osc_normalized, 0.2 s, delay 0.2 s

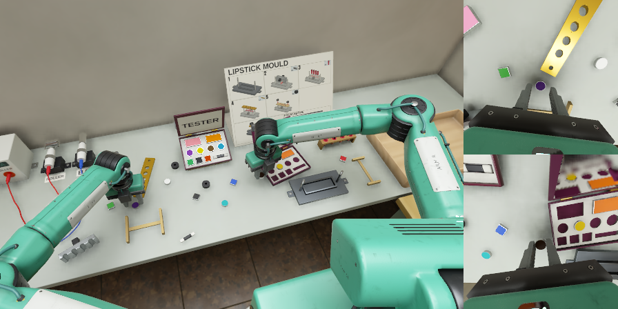R 569 -15 49, 0 0 -100, 23 -97 0, 23. L 576 425 34, 0 0 -100, -3 -100 0, 38. Base. Camera 56 218 886, 59 -15 -80, -25 -97 0

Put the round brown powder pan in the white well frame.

[0.092, -0.266, -0.015, 0.000, 0.000, 0.000, 0.64, 0.000, 0.000, 0.000, 0.000, 0.000, 0.000, 0.32, 0.000, 0.000, 0.000]
